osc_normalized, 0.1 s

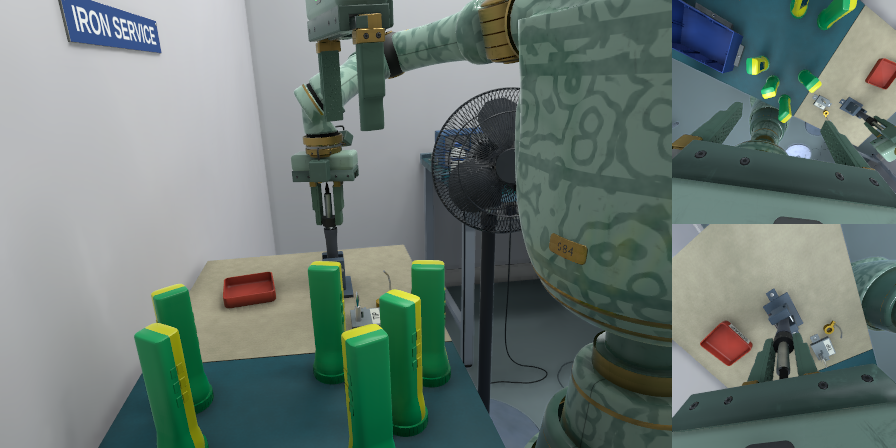R 354 -358 146, 0 0 -100, -85 52 0, 25. L 411 -26 359, 0 0 -100, 0 -100 0, 110. Base. Camera 564 434 400, -26 -92 -31, -95 29 -7

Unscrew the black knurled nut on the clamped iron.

[0.000, 0.000, 0.000, -0.001, 0.001, 0.008, 0.99, 0.000, 0.000, 0.000, 0.000, 0.000, 0.000, -1.00, 0.000, 0.000, 0.000]
